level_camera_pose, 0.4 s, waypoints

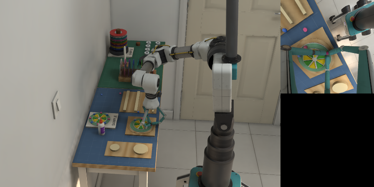R 58 1340 1672, 0 100 0, 44 0 -90, 10, tips 0 -11 166, 10 6 167, -10 6 167. Base. Camera 2099, 0 56 83, 100 0 0
R514835668500600500544500410010t500500500i500500500m500500500 B500500500

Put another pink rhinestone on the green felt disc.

R512836668490600501544505410011
